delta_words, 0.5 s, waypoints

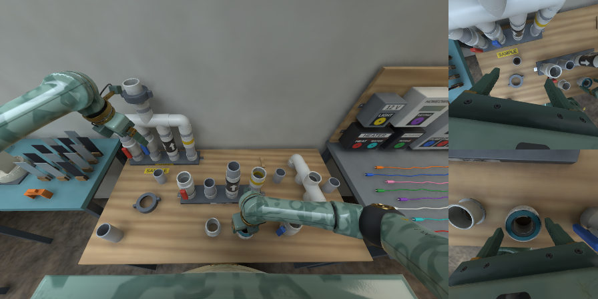R 85 670 170, -1 100 0, 96 1 27, 86. L -311 389 377, 12 96 24, 90 -1 -43, 94. Base. Head 0 50. Camera 1457, 0 77 64, 100 0 0

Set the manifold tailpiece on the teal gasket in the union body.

R left 9 up 32 away 1 tipaway 0 close 7 L right 0 B500500500
